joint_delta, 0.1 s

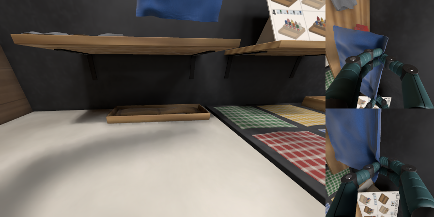R joints 148 71 -98 100 84 -68 62, 557 -174 567, 87 2 -50, 50 1 87, 0, tips 0 -8 145, 12 6 146, -12 4 146. L joints 131 37 -66 81 64 -94 -109, 556 -15 569, 87 1 -50, 50 2 87, 0, tips 0 8 145, 12 -3 147, -12 -4 147. Torso joints 478. Base. Head -5 22. Camera 201 -8 249, 92 -8 -38, -9 -100 0

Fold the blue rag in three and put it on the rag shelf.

R499502499499500498499501t500524486i500480489m500481490 L499502500500500499499500t500476486i500521488m500520489 B500500500
